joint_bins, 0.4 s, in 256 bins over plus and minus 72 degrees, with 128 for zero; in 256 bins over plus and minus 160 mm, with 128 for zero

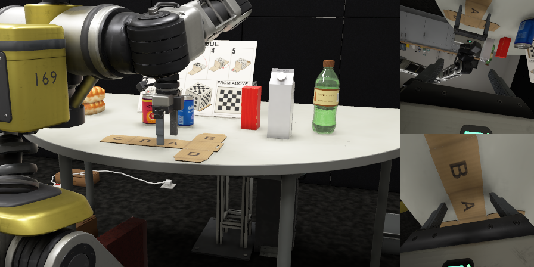R joints 105 -1 -124 79 -66 61 -35, 446 31 23, 0 0 -100, 97 25 0, 100. L joints 66 79 -66 116 -36 45 -64, 414 167 217, 23 -91 -34, 97 25 0, 104. Torso joints 286. Base. Camera -557 -648 338, 84 48 -25, 50 -87 1

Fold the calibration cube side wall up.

126 127 127 127 127 127 128 139 128 128 128 128 128 128 128 241 128 128 128 128
